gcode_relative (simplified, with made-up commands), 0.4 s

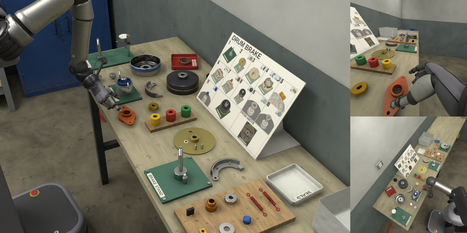R 380 -286 68, 64 -27 -72, -39 -92 0, 53, tips 12 -5 104, 12 84 105, 5 36 62, -8 34 56. Base. Camera -152 -1407 898, 47 66 -59, 82 -58 0

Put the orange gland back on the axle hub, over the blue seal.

G91 G1 X13.4 Y-6.5 Z-24.6 A0.0 B-0.1 C-0.8 S28.2
M100 (thumb) 0.6 8.2 0.4
M100 (index) 0.5 -8.4 -0.1
M100 (ring) 0.0 0.0 -1.1
